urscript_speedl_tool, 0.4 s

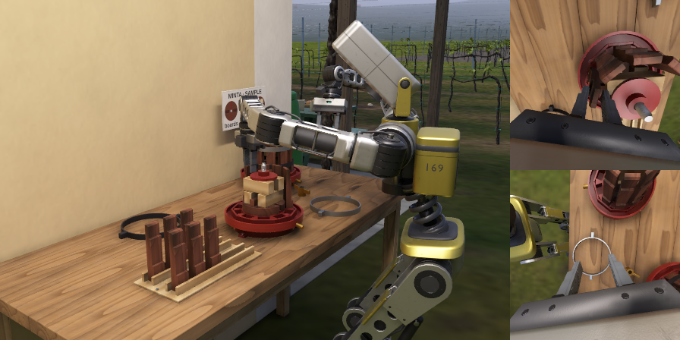R 248 326 1700, -12 95 -29, -93 -1 37, 48. L -19 418 1586, 0 100 0, 57 0 -82, 23. Base. Camera 598, 0 26 97, 100 1 0

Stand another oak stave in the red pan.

speedl(in_tool([0.000, 0.000, 0.000, 0.00, 0.00, 0.00]), a=5) # right
rq_move(143) # right
speedl(in_tool([-0.047, 0.042, -0.107, 0.00, 0.00, 0.49]), a=5) # left
rq_move(202) # left
set_base([0.000, 0.000, 0.000])
